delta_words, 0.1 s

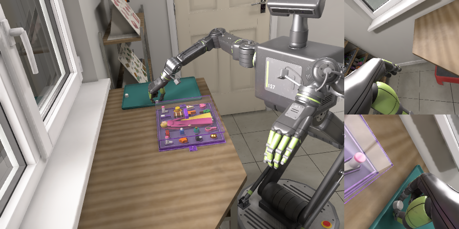R -159 743 1474, -8 97 24, -95 0 -32, 6, tips 16 31 123, 16 61 124, 6 44 70, -10 40 62, -21 40 56. L 242 520 671, 0 100 0, 82 0 57, 96, tips 15 12 123, 21 -106 124, 4 -106 125, -13 -107 122, -28 -104 102. Base. Camera 762, -5 49 87, 99 11 0

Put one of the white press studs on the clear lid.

R right 0 close 6t501507498i501493498m500500497r500500498l500501498 L right 0 B500500500
